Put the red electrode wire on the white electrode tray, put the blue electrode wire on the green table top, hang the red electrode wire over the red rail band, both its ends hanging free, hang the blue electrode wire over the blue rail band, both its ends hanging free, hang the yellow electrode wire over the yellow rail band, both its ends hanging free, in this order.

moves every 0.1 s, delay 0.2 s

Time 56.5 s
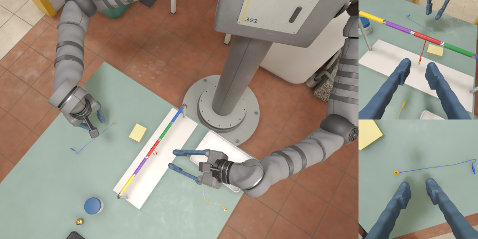C573 R428727314500600500427500432028e426669397 L498708280419553525530500595028e624691301

R504526495
R505533494
R505535494
R504533495
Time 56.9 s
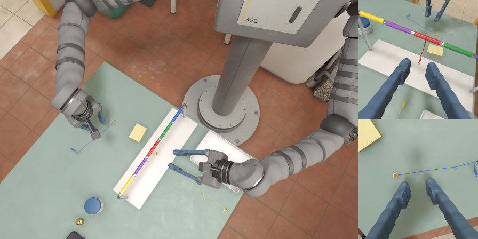C573 R429730313500600500427500432028e426669396 L498708280419553525530500595028e624691301

R502526496
R501520498
hold
R500506500
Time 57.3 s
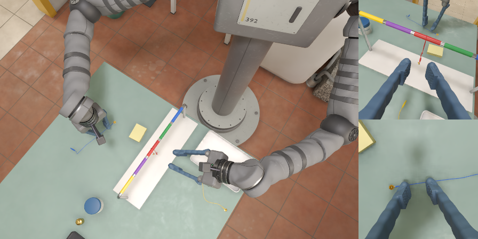C573 R430741312500600500427501432028e428675395 L498708280419553525530500595028e624691301

hold
R500502500500500500490
R500502500500500500490
R500502500500500500490
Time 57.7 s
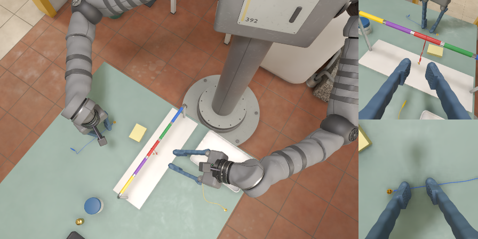C573 R430743311500600500427500432028e428676395 L498708280419553525530500595028e624691301

R500502500500500500490
R500502500500500500491
R500502500500500500491
R500502500500500500493
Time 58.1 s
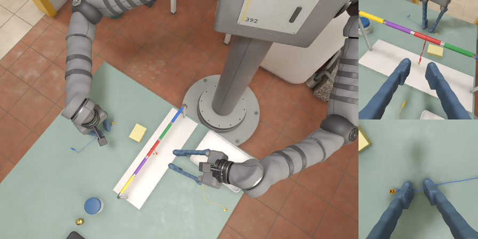C573 R430743311500600500427500432018e428676395 L498708280419553525530500595028e624691301

hold
R500500500500500500495
hold
hold
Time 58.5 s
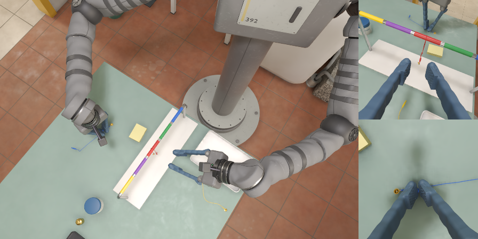C573 R430744311500600500427500432000e428676395 L498708280419553525530500595028e624691301

hold
hold
hold
hold
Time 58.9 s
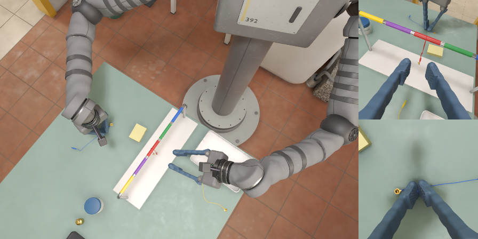C573 R430743311500600500427500432000e428676395 L498708280419553525530500595028e624691301

hold
hold
hold
hold
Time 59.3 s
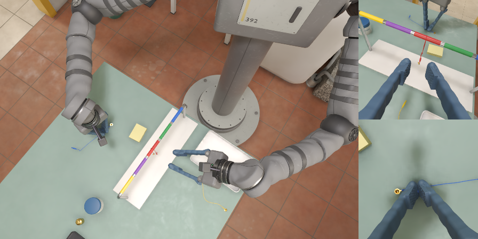C573 R430743311500600500427500432000e428676395 L498708280419553525530500595028e624691301

hold
hold
hold
R500499500
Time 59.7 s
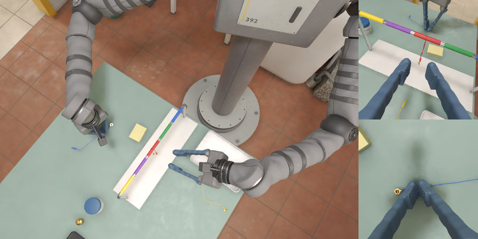C573 R430743311500600500427500432000e428676395 L498708280419553525530500595028e624691301

R501495500
R503484500498500498500
R506469501497499497500
R509453501495499495500
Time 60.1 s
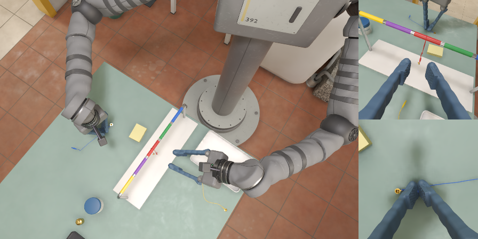C573 R430743311500600500427500432000e428676395 L498708280419553525530500595028e624691301

R512440502493498494500
R517433502492497492500
R521430503491497490500
R526430504490497489500
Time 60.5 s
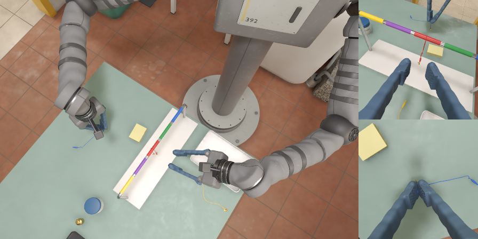C573 R433728312505600494428500431000e426670398 L498708280419553525530500595028e624691301

R531431505489497488500e494471521
R536433506489496488500e496475521
R541436506489496488500e498481518
R545441507490496488500e500491515
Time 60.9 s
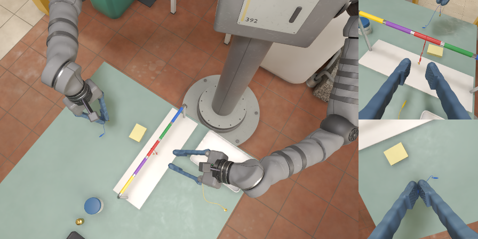C573 R441707313516597483430499429000e423659405 L498708280419553526530500595028e624691301

R549444508490496488500e501503510
R552447509490496488500
R555449510490496487500
R556450510490496488500
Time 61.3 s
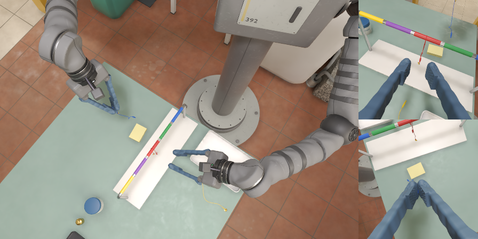C573 R455688315528592473433499426000e422655410 L498708280419553526530500595028e624691301

R557451510491496488500
R558450508491496488500e502516483
R559451506491496487500e502515477
R561455499490496486500e503515469
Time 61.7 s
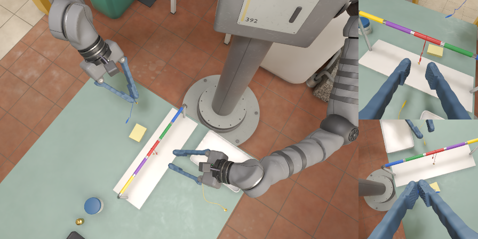C573 R472672318540585465436499423000e423660409 L498708280419553525530500595028e624691301

R562461493490496486500e504515462
R559471487491496487500e506519458
R554482484492497488500e509523458
R545491483493497490500e511523463
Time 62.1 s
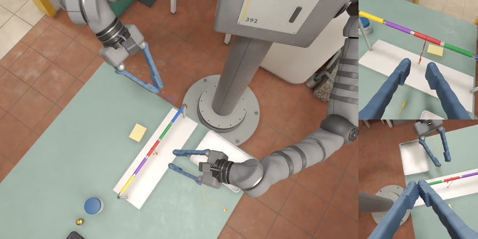C573 R491658318552575459438499421000e424663401 L498708280419553525530500595028e624691301

R536496483494498492500e511521470
R526498486496498494500e509516477
R517499490e507512484
R510500494e504507491
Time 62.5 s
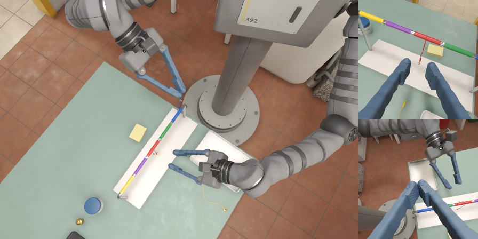C573 R505655313560566456441500419000e426669389 L498708280419553525530500595028e624691301

R505500497499500499500
hold
hold
hold
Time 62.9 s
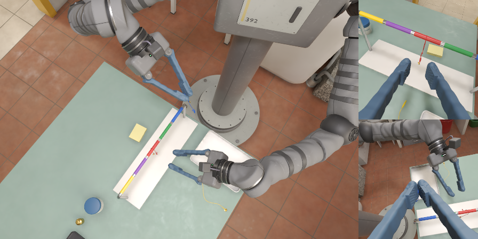C573 R509655311562564455441500419000e428672385 L498708280419553525530500595028e624691301

hold
hold
hold
hold
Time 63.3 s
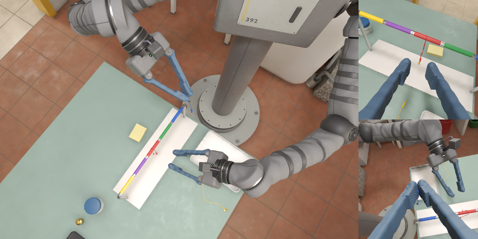C573 R509655311562564455441500419000e428672385 L498708280419553525530500595028e624691301

hold
hold
hold
hold
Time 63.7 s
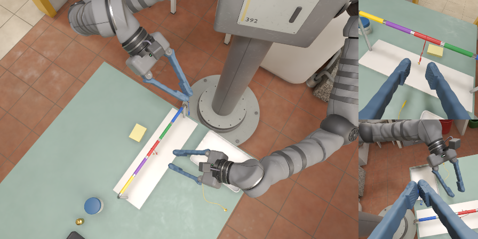C573 R509655311562564455441500419000e428672385 L498708280419553525530500595028e624691301

hold
hold
hold
hold
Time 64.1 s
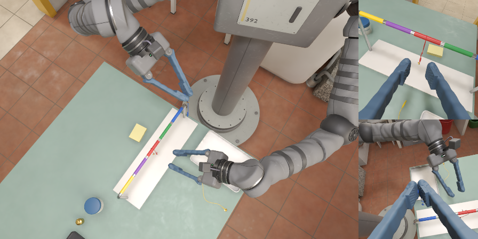C573 R509655311562564455441500419000e428672385 L498708280419553525530500595028e624691301

hold
hold
R500502500
R499509500
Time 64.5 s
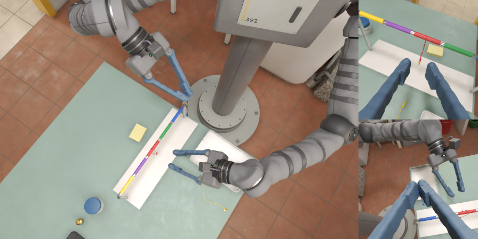C573 R509655311562564455441500419000e428672385 L498708280419553525530500595028e624691301

R499520500
R499533500
R499543501
R495549504e510529536
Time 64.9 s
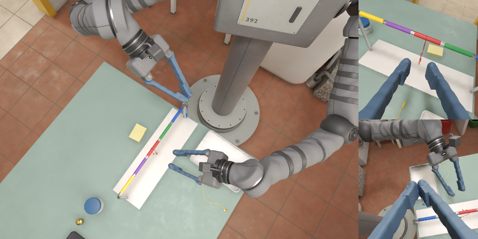C573 R508658311562564455441500419000e428674386 L498708280419553525530500595028e624691301

R490551507
R482549513
R474546518
R469543522
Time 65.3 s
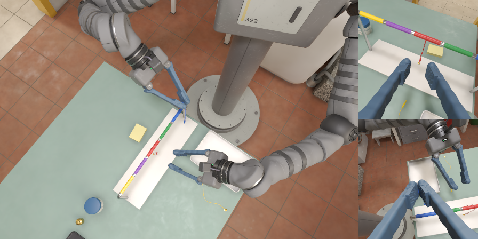C573 R507673312563564455441500419000e431682396 L498708280419553525530500595028e624691301

R468543522
R475546518e522519546
R484549511
R494552505
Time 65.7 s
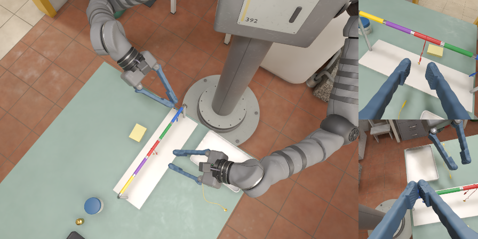C573 R498687319563563455441500419000e436689414 L498708280419553525530500595028e624691301

R501553500
R505552498
R506549496
R506541496e515514507
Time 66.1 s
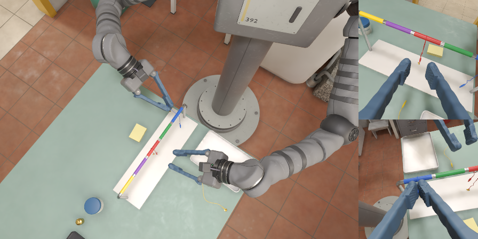C573 R495703320563564455441500419000e443695425 L498708280419553525530500595028e624691301

R505532497
R503520498
hold
hold
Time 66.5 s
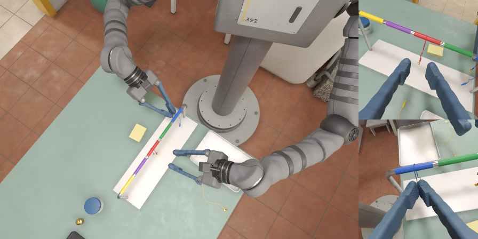C573 R497716319562564455441500419000e447699427 L498708280419553525530500595028e624691301

hold
hold
hold
hold
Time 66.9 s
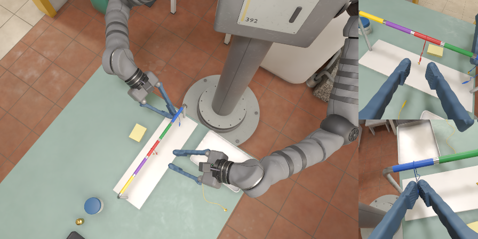C573 R497717319562564455441500419000e448700428 L498708280419553525530500595028e624691301

hold
hold
hold
hold
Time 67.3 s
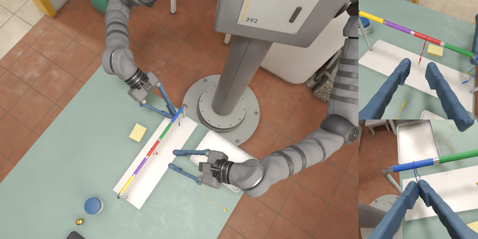C573 R497717319562564455441500419000e448700428 L498708280419553525530500595028e624691301

R500500500500500500528
hold
hold
hold
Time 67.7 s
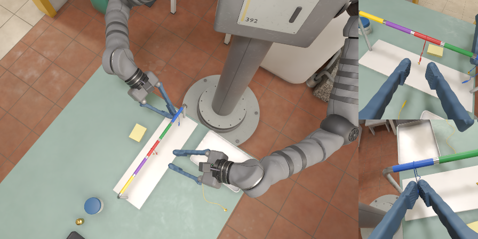C573 R497717319562564455441500419000e448700428 L498708280419553525530500595028e624691301

hold
hold
R497498502
R490495507
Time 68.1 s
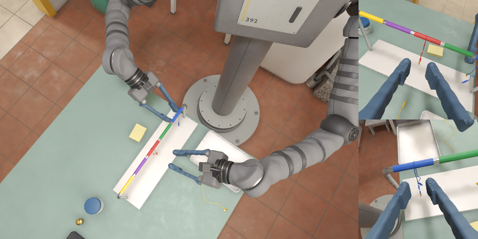C573 R497717319562564455441500419028e448700428 L498708280419553525530500595028e624691301

R480487514500500500532
R469476522
R462466527
R458459530
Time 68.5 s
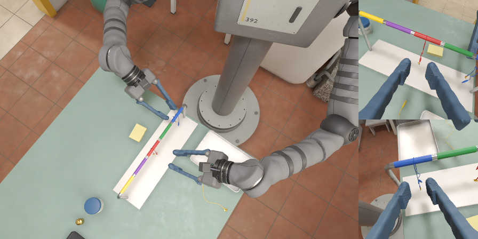C573 R494715321562564455441500419028e448698430 L498708280419553525530500595028e624691301

R461459528e495481518
R468465523
R478475516
R488486509
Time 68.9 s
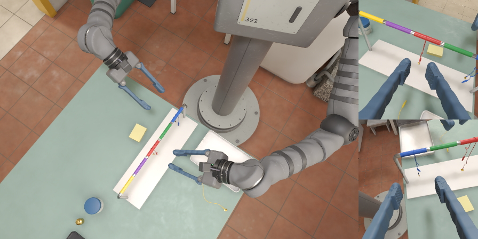C573 R481703330562564454441500419060e446692437 L498708280419553525530500595028e624691301

hold
hold
hold
hold
